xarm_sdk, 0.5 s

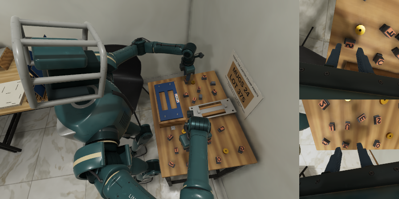R 377 -189 157, 0 0 -100, 99 12 0, 37. L 513 255 62, -1 1 -100, -3 -100 -1, 37. Base. Camera 246 -364 856, 0 55 -84, 97 -22 -14
right.set_servo_cartesian([376.6, -188.9, 157.5, 179.8, -0.2, 96.9])
right.set_gripper_position(283)
left.set_servo_cartesian([512.9, 254.5, 61.7, -179.5, 0.3, -1.5])
left.set_gripper_position(283)
base.move(0.0, 0.0, 0.0)

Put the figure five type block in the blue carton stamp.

right.set_servo_cartesian([362.1, -240.4, 52.5, 179.8, -0.1, 61.8])
left.set_servo_cartesian([512.8, 254.5, 50.7, -179.6, 0.1, -1.5])
